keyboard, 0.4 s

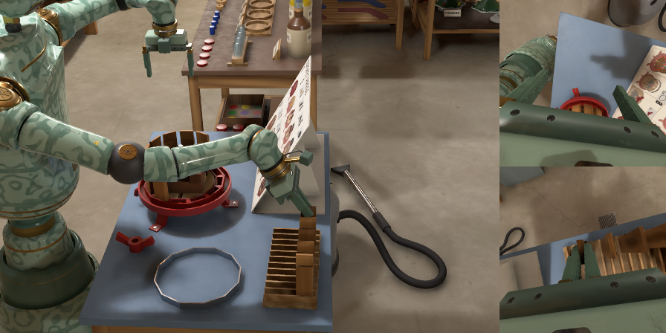R 92 993 1372, 53 85 -6, -12 0 -99, 8. L -265 859 1882, 0 100 0, 100 0 -7, 110. Base. Camera 1915, -2 53 85, 100 4 0

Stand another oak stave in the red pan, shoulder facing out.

R> a1 r20 x8
